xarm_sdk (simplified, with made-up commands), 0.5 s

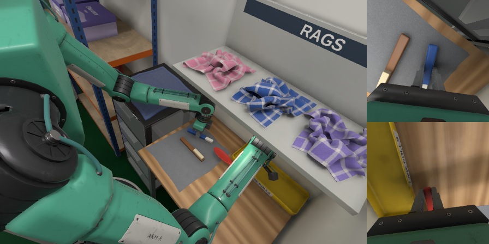R 636 -272 856, 1 0 -100, -98 -20 -1, 19. L 595 0 824, -1 0 -100, 84 55 0, 19. Base. Camera 188 -430 1575, 38 54 -76, 87 -48 9
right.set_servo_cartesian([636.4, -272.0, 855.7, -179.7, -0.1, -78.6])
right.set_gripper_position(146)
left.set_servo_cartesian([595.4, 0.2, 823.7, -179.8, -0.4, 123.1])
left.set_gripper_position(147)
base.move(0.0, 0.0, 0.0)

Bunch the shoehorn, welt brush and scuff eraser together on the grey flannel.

right.set_servo_cartesian([636.3, -272.0, 855.9, -179.7, 0.0, -78.6])
right.set_gripper_position(0)
left.set_servo_cartesian([567.3, -20.8, 836.0, -180.0, -0.4, 111.2])
left.set_gripper_position(86)
base.move(0.0, -0.1, 0.0)
